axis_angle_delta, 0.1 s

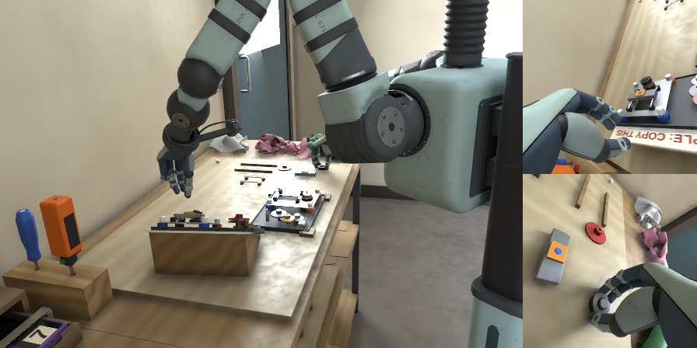R 648 -221 25, -3 1 -100, 99 12 -3, 23, tips 13 22 105, 20 59 106, 5 57 105, -8 33 55. L 367 400 201, -1 -1 -100, -100 0 1, 20, tips 12 -23 104, 20 -56 106, 5 -55 105, -8 -34 55. Base. Camera -397 737 527, 77 -53 -35, -58 -81 -6

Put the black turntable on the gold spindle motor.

right position: -0.1 0.0 -0.1; rotation: -0.21 0.97 0.13 0.2; gripper: 0.9; thumb: 0.0 -0.1 0.0; index: -0.1 -0.7 0.0; middle: 0.0 0.1 0.0; ring: 0.0 0.0 0.0
left position: 0.0 0.0 0.0; gripper: 2.0; thumb: 0.0 0.1 0.0; index: 0.0 0.0 0.0; middle: 0.0 0.0 0.0; ring: 0.0 0.0 0.0
base: 0.0 0.0 0.0
